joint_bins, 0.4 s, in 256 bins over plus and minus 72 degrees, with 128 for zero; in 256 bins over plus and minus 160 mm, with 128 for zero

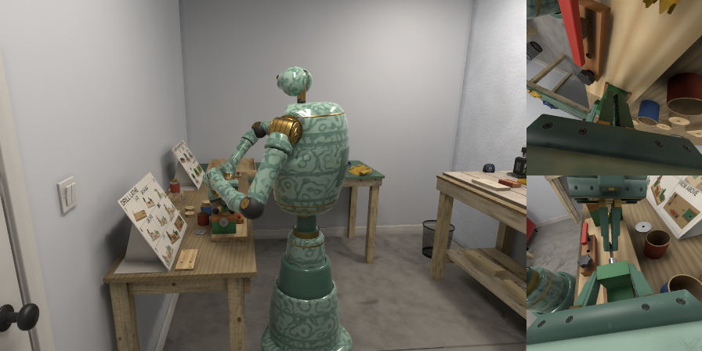R joints 86 9 -132 74 -11 44 -129, 389 64 84, -34 74 -58, 91 41 0, 49. L joints 12 32 -25 114 92 -97 5, 362 126 84, 5 -60 -80, 88 40 -25, 5. Torso joints 438. Base. Camera -365 1502 619, 35 -90 -24, -93 -36 -1

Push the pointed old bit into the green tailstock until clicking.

128 128 128 128 128 127 128 91 129 127 127 127 127 128 128 0 128 128 128 128
